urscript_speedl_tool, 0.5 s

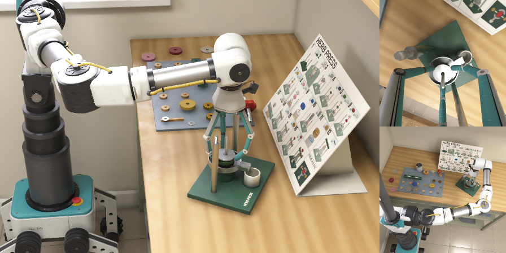R 109 938 1298, 0 100 0, 12 0 -99, 48, tips 0 -30 199, 26 15 200, -27 15 199. Base. Camera 1025, 1 55 83, 100 -2 0

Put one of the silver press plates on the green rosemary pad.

speedl(in_tool([0.000, 0.000, 0.002, 0.00, 0.00, 0.00]), a=5)
rq_move(173)
set_thumb([0.000, -0.013, 0.001])
set_index([0.015, 0.009, 0.001])
set_middle([-0.013, 0.008, 0.000])
set_base([0.000, 0.000, 0.000])
